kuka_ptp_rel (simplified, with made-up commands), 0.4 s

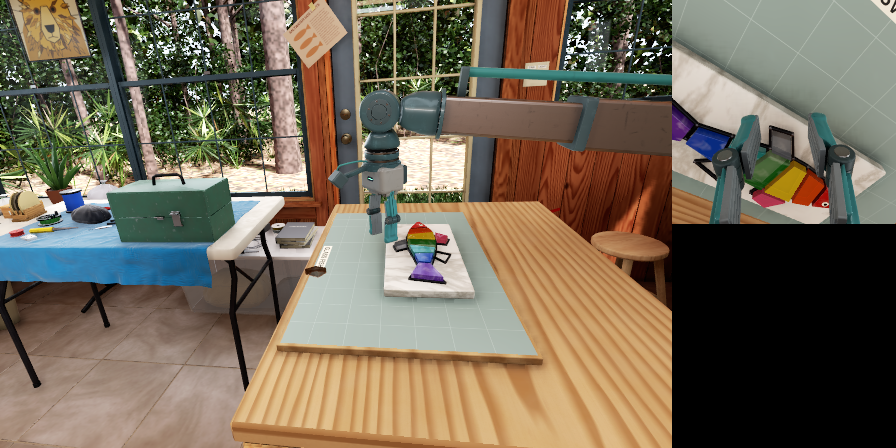R joints 14 96 179 185 0 -96 -39, 845 -193 75, 0 0 -100, 44 -90 0, 39. Torso joints 603. Base. Camera 944 466 346, -1 -93 -36, -100 3 -6

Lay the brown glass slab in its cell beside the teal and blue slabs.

PTP_REL {A1 -3.09, A2 -0.72, A3 41.4, A4 41.3, A5 -0.06, A6 0.62, A7 -9.89}
GRIP(46.4)
